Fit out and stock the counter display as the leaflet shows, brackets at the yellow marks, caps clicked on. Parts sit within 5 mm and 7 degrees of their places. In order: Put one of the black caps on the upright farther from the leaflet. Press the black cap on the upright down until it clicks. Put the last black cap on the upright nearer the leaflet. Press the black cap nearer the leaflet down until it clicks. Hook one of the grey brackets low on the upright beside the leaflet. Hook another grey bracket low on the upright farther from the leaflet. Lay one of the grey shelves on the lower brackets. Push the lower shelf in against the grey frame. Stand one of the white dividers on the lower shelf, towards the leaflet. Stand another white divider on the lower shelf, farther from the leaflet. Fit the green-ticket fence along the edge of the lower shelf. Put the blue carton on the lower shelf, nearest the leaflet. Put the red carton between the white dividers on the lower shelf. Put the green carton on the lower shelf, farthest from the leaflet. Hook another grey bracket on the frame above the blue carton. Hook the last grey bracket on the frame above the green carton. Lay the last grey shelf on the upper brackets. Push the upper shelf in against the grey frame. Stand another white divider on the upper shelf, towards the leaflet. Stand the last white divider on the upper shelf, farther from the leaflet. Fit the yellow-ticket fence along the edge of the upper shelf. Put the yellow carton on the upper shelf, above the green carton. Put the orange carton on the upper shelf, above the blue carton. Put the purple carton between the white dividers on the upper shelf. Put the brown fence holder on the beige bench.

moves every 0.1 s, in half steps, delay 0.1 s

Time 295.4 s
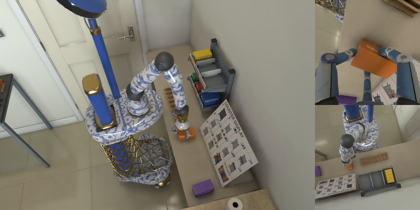C552 R518839455500600500600500508059t500464646i533518646m467519646e497701474

R500450502
R502430506
R504412512500498500500
R504400518
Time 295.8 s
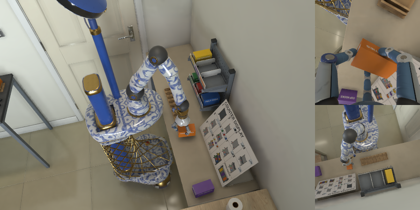C552 R518828456500600500600500508059t500464646i533518646m467519646e490695479

R504394520500498500500
R504392520500498500500
R504394520500496500500
R506392520i485495496
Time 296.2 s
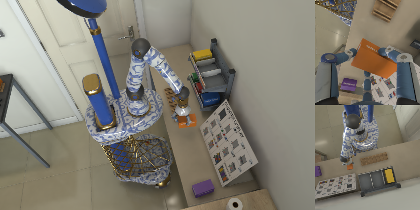C552 R519806460501600500600499510059t500464646i533518646m467519646e470687485

R506392522500498502500
R506392522500498502500
R506394522500496500500
R506392522
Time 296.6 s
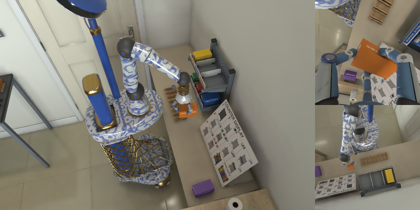C552 R520784464500600500599500512059t500464646i533519646m467519646e452684485

R504392522500496500500m515495496
R506392522
R506392522502496502500
R508392522
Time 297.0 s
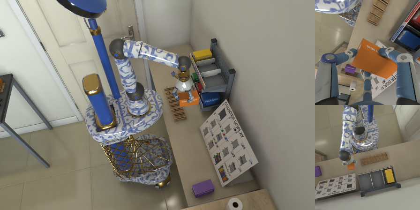C552 R521761468501600499599499514059t500464646i533519646m467519646e443685484

R514398528
R527404538500496500500
R545422549500494500500
R565446561
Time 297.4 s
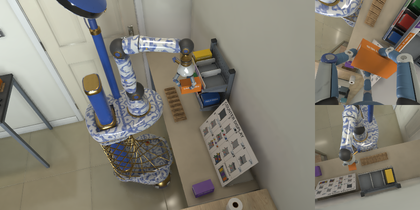C552 R525741474500600500599500516059t500464646i533519646m467519646e443685484

R579474569500496500500
R585500570502496500500
R585516568502496500500
R587524568
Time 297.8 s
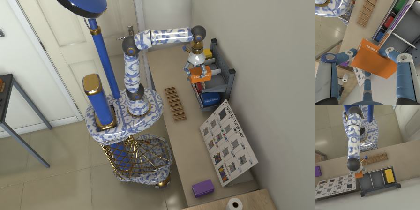C552 R540736488500600500598500519059t500464646i533519646m467519646e458685488

R585528562500496498500
R577532549
R563532535502498498500
R544528519
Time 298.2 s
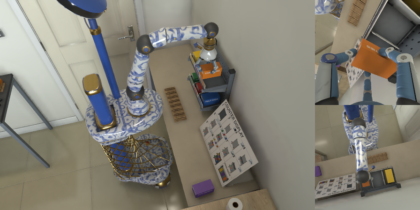C552 R557742499500600499598501521059t500464646i533519646m467519646e475688493

R526518508
R510508502t500507499i484495496m516495496
hold
hold
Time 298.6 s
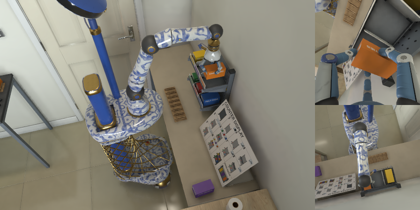C552 R562746501500600500598500521059t500464646i533519646m467520646e481691495

hold
R496510494
R492524490500502498500
R492536490
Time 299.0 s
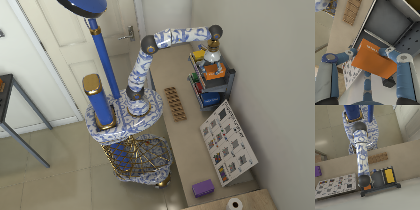C552 R561747500500600500598500521059t500464646i533520646m467520646e480690495

R496540496
R500536500
R500530500
R498522500
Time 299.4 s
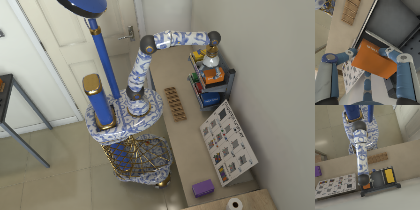C552 R560755499501600500598499520059t500464646i533520646m467520646e479690494

R500516500t500505499i488496497m512496497
R500510500t500502499i496499499m504499499
Rt500499500i501500500m499500500
Rt500499500i501501500m499501500
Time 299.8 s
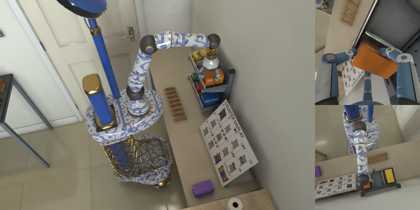C552 R560758499501600500598499520060t500464646i534520646m466520646e479690494

Rt500498500i501501500m499501500
Rt500497500i501501500m499501500
Rt500493500i504503500m496503500
hold
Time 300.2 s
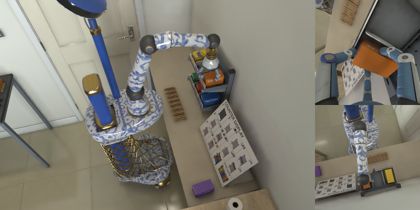C552 R560758499501600500598499520065t500461646i536521646m464521646e479690494

Ri503501500m497501500
Ri501500500m499500500
R500496500
R500480500
R500462496t500496500i502501500m498501500
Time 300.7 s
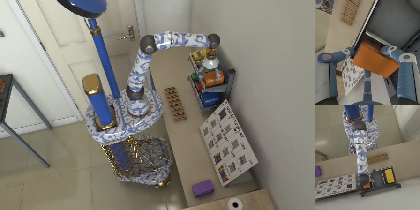C552 R560758499501600500598499520073t500456646i539522646m461523646e479690494

R504448480t500495500i504502500m496502500
R509446460
R515456428500498500500
R516476404
